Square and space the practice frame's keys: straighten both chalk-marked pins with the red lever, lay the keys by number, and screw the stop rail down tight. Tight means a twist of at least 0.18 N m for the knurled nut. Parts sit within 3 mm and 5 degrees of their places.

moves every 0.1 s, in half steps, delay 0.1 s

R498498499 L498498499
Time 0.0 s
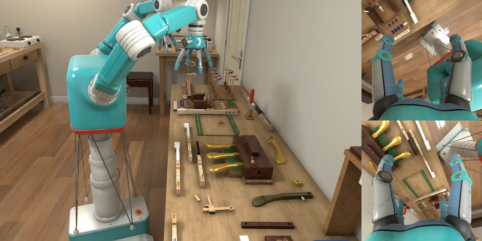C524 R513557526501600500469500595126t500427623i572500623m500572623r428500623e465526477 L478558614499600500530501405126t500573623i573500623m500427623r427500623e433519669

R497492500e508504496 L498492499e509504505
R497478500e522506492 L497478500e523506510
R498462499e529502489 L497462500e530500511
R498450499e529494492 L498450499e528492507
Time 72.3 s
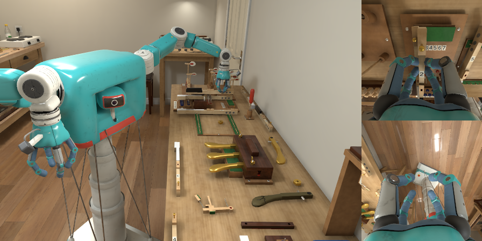C524 R425591396500600500435500576041t500473623i527500623m500528623r473500623e353542398 L564623652499600501572501430015t500514621i514500621m500486621r486500621e495546649

L500510500501500498500
L500508500
L497506500500500497500
L497508500499500494500
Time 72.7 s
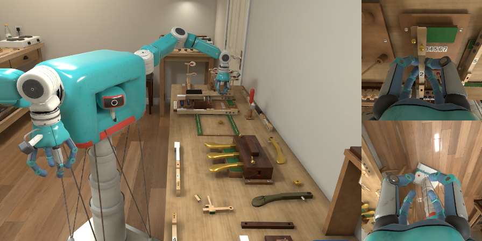C524 R425591396500600500435500576041t500473623i527500623m500528623r473500623e353542398 L564626652501600501572501430015t500514621i514500621m500486621r486500621e495547649

L497508500501500493500t500484490m499526482
L497508500501500493500
L497508500501500493500
L497508500
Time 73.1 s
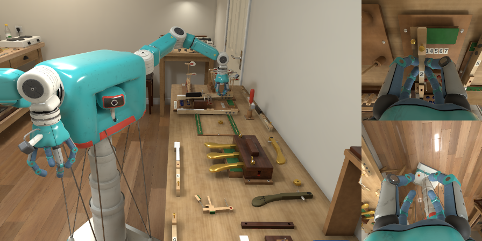C524 R425591396500600500435500576041t500473623i527500623m500528623r473500623e353542398 L563628652505600502572497430015t500514621i514500621m500486621r486500621e494546650

L497506500500500497500
L500502500
hold
hold
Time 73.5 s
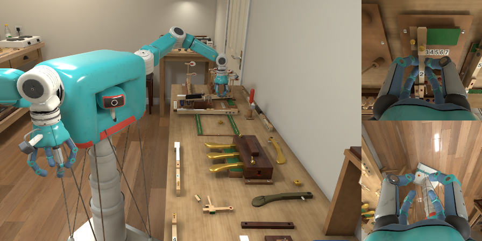C524 R425591396500600500435500576041t500473623i527500623m500528623r473500623e353542398 L563630652507600502572496431015t500514621i514500621m500486621r486500621e493546650

L500498500t500488493i478500485m499520487r522500485
L500500500t500496498i492500496m500507497r508500496
Lt500501500i501500500m500499500r499500500
Lt500502500i502500500m500498500r498500500
Lt500503500i503500500m500497500r497500500
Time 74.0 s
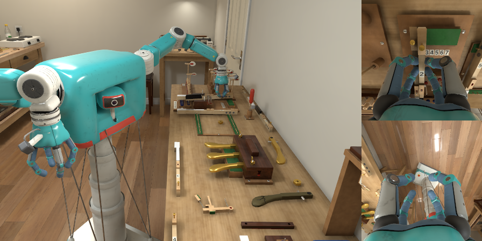C524 R425591396500600500435500576041t500473623i527500623m500528623r473500623e353542398 L563630652507600502572496430019t500516621i516500622m500484622r484500622e493546650

L499494502t500504500i504500500m500496500r496500500
L499480502t500506501i507500501m500493501r494500501
L498464499t500505501r494500501
L497444495500502500500t500504501
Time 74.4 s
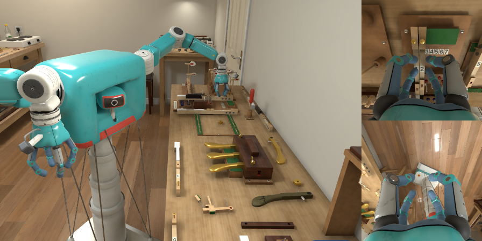C524 R425591396500600500435500576041t500473623i527500623m500528623r473500623e353542398 L563626652507600502572496430030t500522622i522500622m500478622r478500622e492546651

L492432484500504500500t500502501
L483436451500510500500i502500501m500498501
L472446419499518502500
L465468396499524502500
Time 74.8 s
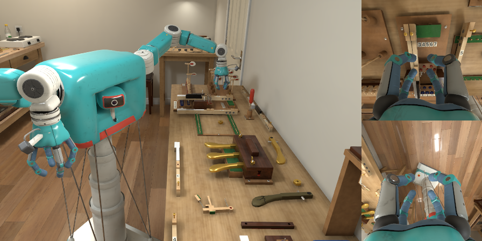C524 R425591397500600500435500576041t500473623i527500623m500528623r473500623e353542398 L561614645507600501567496426035t500524623i524500623m500476623r476500623e487544653

L462490383500528503500
L462500381500528503500
L460502379499528502500
L459502381499528502500
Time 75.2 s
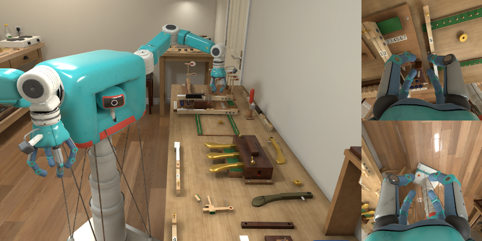C524 R426591396500600500435500576041t500473623i527500623m500528623r473500623e353542398 L551612616506600500548497412035t500524623i524500623m500475623r476500623e487543652

L459500381499528502500
L462500381499528502500
L460502379499526502500
L460502379500526500500e566500455
